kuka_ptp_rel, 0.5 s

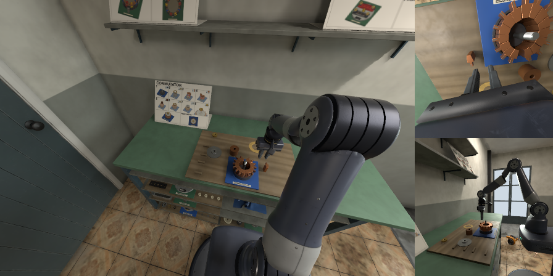R joints 3 34 89 1 57 -12, 505 -18 107, 0 1 -100, -15 99 1, 22. Torso joints 513. Base. Camera 20 171 690, 68 15 -72, 22 -98 0

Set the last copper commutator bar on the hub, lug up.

PTP_REL {A1 3.75, A2 1.54, A3 -0.02, A4 0.17, A5 -1.43, A6 -0.31}
